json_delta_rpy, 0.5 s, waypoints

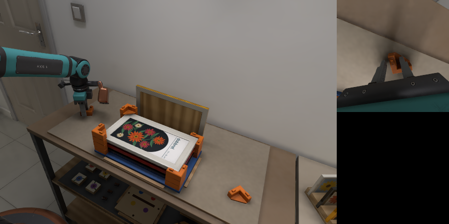R 595 25 35, 0 0 -100, 84 54 0, 36. Camera -10 -648 645, 76 31 -57, 42 -90 8

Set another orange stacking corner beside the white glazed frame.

{"arm": {"position": {"x": -0.4, "y": -0.1, "z": -0.8}, "grip": 0.00}}
